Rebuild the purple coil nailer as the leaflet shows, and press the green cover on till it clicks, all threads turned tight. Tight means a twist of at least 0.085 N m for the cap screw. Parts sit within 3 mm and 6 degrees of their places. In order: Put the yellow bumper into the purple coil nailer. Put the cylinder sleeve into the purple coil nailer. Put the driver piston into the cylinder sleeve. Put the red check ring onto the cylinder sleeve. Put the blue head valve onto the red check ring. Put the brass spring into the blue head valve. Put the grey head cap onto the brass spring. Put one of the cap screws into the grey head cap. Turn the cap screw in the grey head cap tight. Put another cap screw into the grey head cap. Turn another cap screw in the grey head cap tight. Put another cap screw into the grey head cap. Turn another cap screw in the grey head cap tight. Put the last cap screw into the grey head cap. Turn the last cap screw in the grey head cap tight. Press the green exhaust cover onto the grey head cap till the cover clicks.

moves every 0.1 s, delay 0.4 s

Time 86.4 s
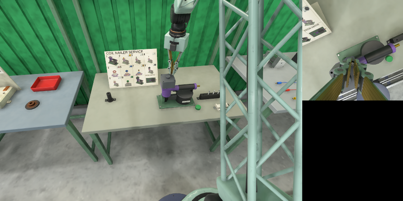C548 R536634444500600500590500457008e542473354

R500501500500532500500
R500501500500540500500
R500501500500541500500
R500501500501540500500
R500501500501541500500
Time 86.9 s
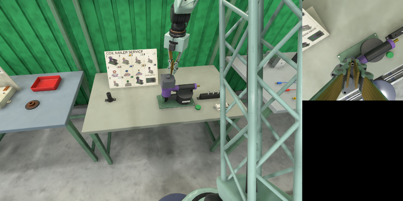C548 R536634444500600500576500436007e542474354

R500501500500541500500
R500501500500541500500
R500501500500540500500
R500501500500540500500
R500501501500541500500
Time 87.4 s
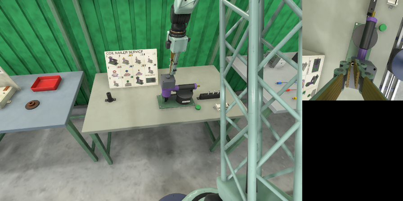C548 R536634444501600500509500400007e542473354

R500501500501541500500
R500500500501540500500
R500500501500540500500
R500500501500540500500
R500500501501541500500
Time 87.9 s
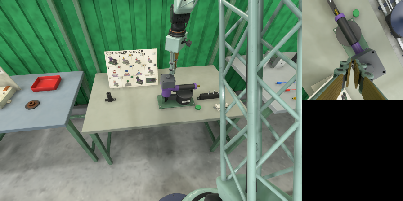C547 R536634444501600500443501418007e542474354

R500500500501541500500
R500500501500541500500
R500500501500541501500
R500500500501540500500
R501500500501540500500
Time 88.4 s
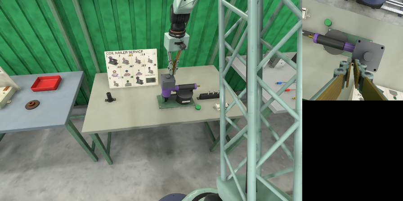C547 R536634444501600500401501489007e542473354

R500500500500541500500
R500500500500541500500
R500500500501540500500
R501500500501540500500
R501500500500540500500
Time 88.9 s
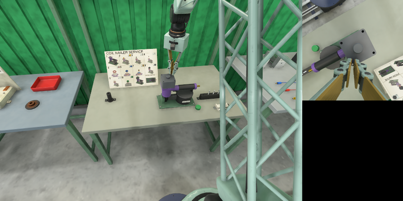C548 R536634444501600500422501562007e542474354

R500500500500540500500
R500500500500541500500
R501500500500541500500
R501499500500540500500
R501499500501540500500
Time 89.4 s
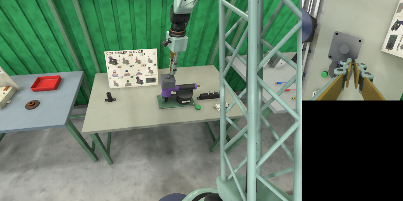C548 R536634444501600500487500599007e542474354

R500499500501541500500
R500499500500541500500
R500499500500536500500
R501499500500520500500
hold
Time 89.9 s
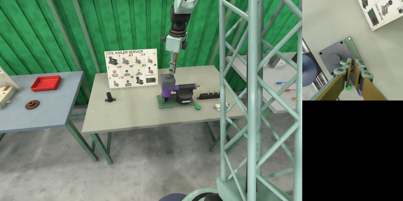C548 R536634444500600500560500580007e542473354

hold
R500500500
hold
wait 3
R500500500500500500510
hold
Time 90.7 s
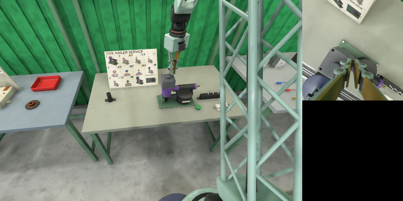C548 R536634444500600500583500555007e542474354

hold
hold
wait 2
R500500500500491500500
R500499500500475499500
R500499500500463499500
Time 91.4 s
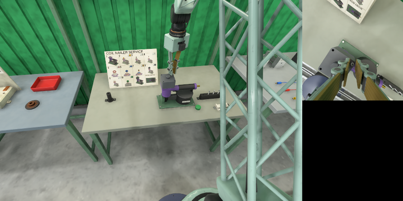C548 R536634444500600500583500555018e542474354

R500500500500459500500
R501500500500459500500
R501500500500460500500
R500500500499460500500
R500500500499460500500
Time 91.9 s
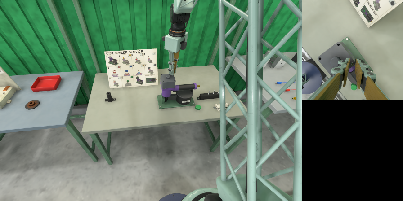C548 R536634444501600500548499588018e542473354

R500500500500460500500
R500500500500459500500
R500500500499459500500
R500500500499459500500
R500500500500460500500
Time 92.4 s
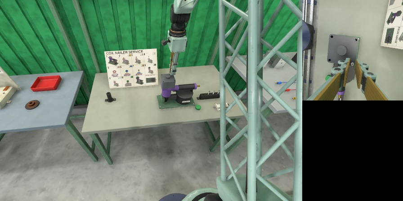C548 R536634444501600500481500598018e542474354

R500500500500460500500
R500500500500459500500
R500500500500459500500
R500500500499460500500
R500500500499460500500
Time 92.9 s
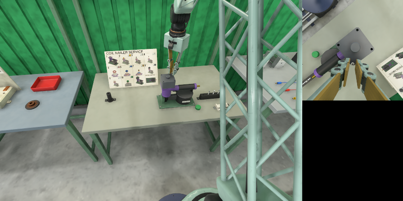C548 R536634444501600500413501550018e542473354

R500500500500459500500
R500500500500460500500
R500500500500460500500
R500500500500459500500
R500500500500459500500
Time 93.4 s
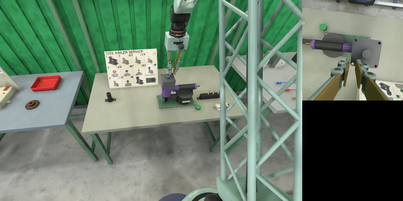C548 R536634444501600500403501475018e542473354

R500500500499460500500
R500500500499460500500
R500500500500460500500
R500500500500460500500
R500500500500459500500
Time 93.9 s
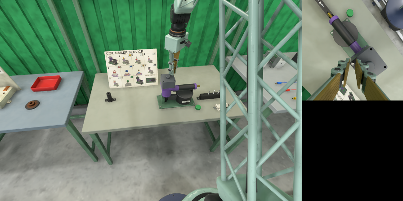C548 R536634444501600500442501418018e542473354

R500500500500459500500
R500500500500460500500
R500500500500460500500
R500500500499460500500
R500500500499460500500
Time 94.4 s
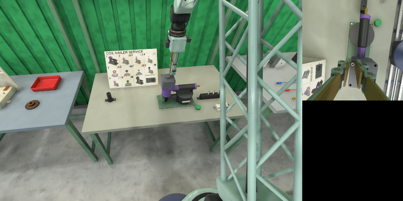C548 R536634444501600500523500403018e542473354

R500501500500460500500
R500500500500472500500
R500499500500488500500
hold
R500500500500501500482
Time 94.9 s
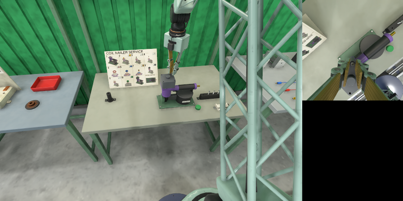C548 R536634444501600500584499446018e542474354

R500500500
hold
hold
hold
hold
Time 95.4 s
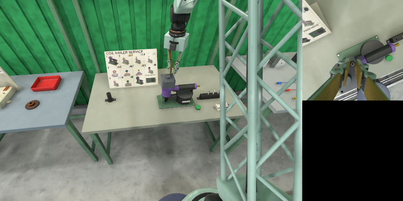C548 R536634444501600500589499455016e542474354

hold
R500500500500512500500
R500500500500529500500
R500500500501538500500
R500500500501540500500
R500500500500540500500
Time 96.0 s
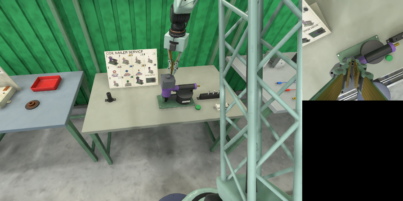C548 R536634444501600500589499455007e542474354

R500500500500541500500
R500500500501541500500
R500500500501540500500
R500500500500540500500
R500500500500541500500
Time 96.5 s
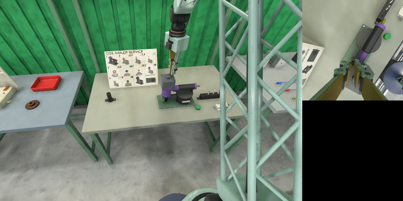C548 R536634444501600500542500409007e542474354

R500500500500541500500
R500500500500540500500
R500500500501540500500
R500500500501541500500
R500500500500540500500
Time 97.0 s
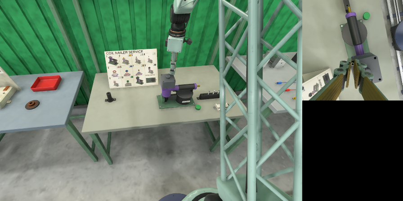C548 R536634444501600500459501409007e542474354

R500500500500540500500
R500500500501540500500
R500500500501540500500
R500500500500541501500
R500500500500541501500
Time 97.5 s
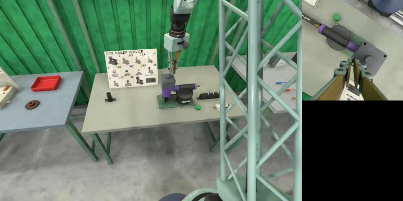C548 R536634444501600500407501463007e542474354

R501500500500541500500
R500500500500541500500
R500500500501540500500
R500500500501540500500
R500500500500540500500
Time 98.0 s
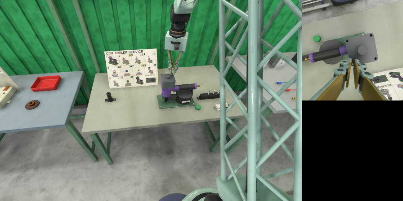C548 R536634444500600500408500539007e542474354

R501500500500541500500
R501500500500541500500
R500500500500540500500
R500500500500540500500
R500500500501541500500
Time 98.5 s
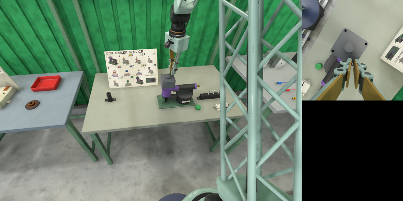C548 R536634444500600500461500592007e542473354

R501500500500541500500
R501500500500540500500
R500500500500540499500
R500500500501539499500
R500500500500525500500
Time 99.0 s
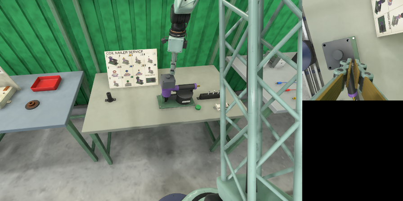C548 R536634444500600500537500593007e542474354

R501500500500509501500
hold
hold
R500500500500500499510
hold
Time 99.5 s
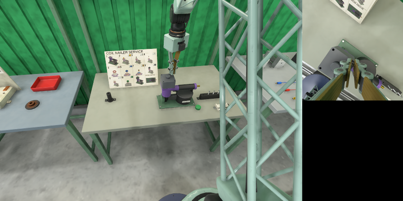C547 R536634444501600500583499556007e542474354

hold
hold
hold
hold
R500500500500492500500
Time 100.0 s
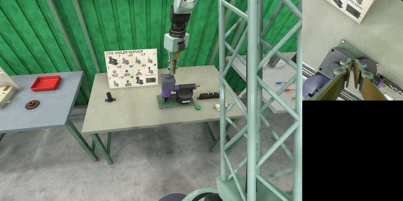C548 R536634444501600500584500555010e542474354

R500500500500476500500
R500500500500463500500
R500500500500459500500
R500500500500459500500
R500500500499460500500
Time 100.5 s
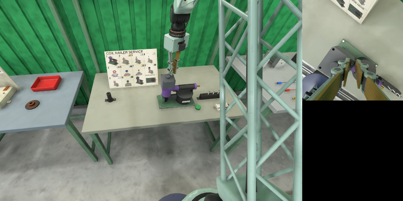C548 R536634444501600500578499562018e542474354

R500500500499460500500
R500500500500460500500
R500500500500459500500
R500500500500459500500
R500501500499460500500
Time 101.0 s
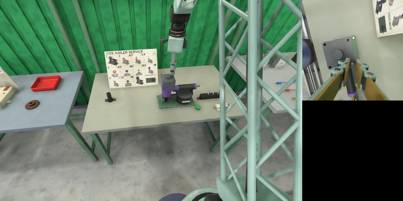C548 R536634444501600500505500600018e542474354

R501499500499460500500
R500500500500459500500
R500500500500460500500
R500500500500460500500
R500500500499459500500
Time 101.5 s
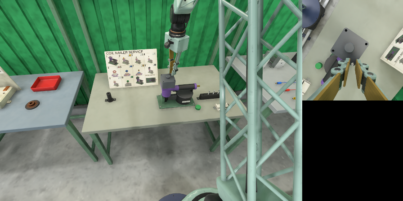C548 R536634444501600500434501575018e542474354

R500500500499460500500
R500500500500460500500
R500500500500459500500
R500500500500460500500
R500500500500460500500
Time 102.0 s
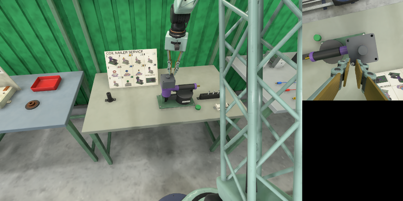C548 R536634444501600500401501515018e542474354

R500500500499459500500
R500500500499460500500
R500501500500460500500
R500500500500460500500
R500499500500460500500
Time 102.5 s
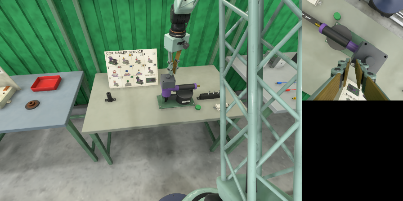C547 R536634444501600500424500435018e542474354

R500500500500459500500
R500500499500459500500
R500500500500460500500
R500501501499460500500
R500500500499459500500
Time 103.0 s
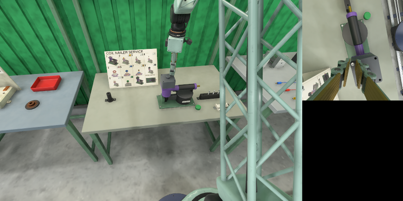C548 R536634444501600500491500400018e542473354

R500500500500459500500
R500499500500460500500
R500499500500460500500
R500501500500470500500
R500500500500487500500
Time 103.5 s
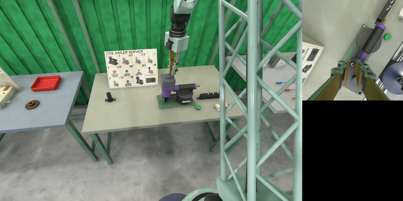C548 R536634444501600500557499418018e542474354

R500500500
R500500500500500500482
hold
hold
hold
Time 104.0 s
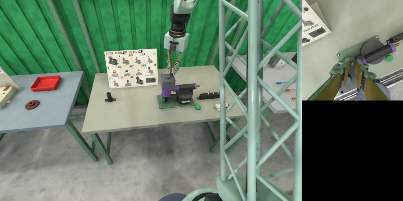C548 R536634444501600500589499455018e542473354

hold
hold
hold
R500500500500511500500
R500500500500528500500
R500500500500538500500
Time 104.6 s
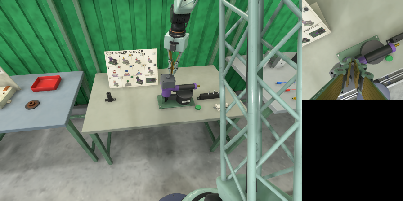C548 R536634444501600500590499455008e542473354

R500500500500540500500
R500500500501540500500
R500500500501541500500
R500500500500540500500
R500500500500540500500
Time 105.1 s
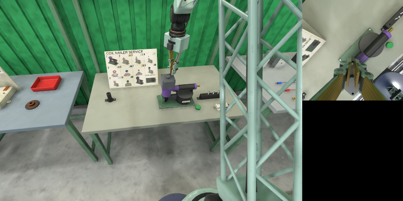C548 R536634444501600500563499422007e542474354

R500500500500541500500
R500500500501540500500
R500500500500540500500
R500500500501540500500
R500500500500541500500
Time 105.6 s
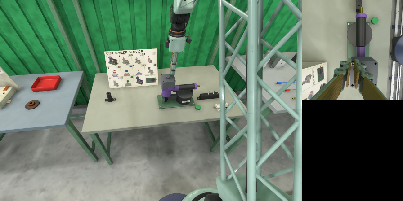C547 R536634444501600500483500402007e542474354

R500500500500541500500
R500500500500540500500
R500500500501540500500
R500500500501541500500
R500500500500540500500
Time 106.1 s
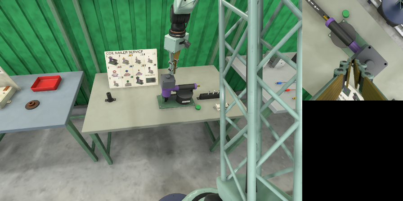C548 R536634444501600500419500442007e542474354

R500500500500540500500
R500500500500541500500
R500500500501540500500
R500500500501540500500
R500500500501541500500
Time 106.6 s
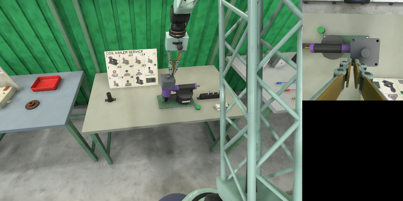C548 R536634444501600500401501515007e542474354

R501500500500541500500
R501500500500540500500
R500500500500540500500
R500500500500540500500
R500500500501541500500
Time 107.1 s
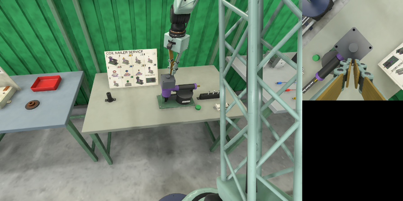C548 R536634444501600500434500575007e542473354

R501500500501541500500
R501500500500541500500
R501500500500540500500
R500500500501540500500
R500500500501541500500
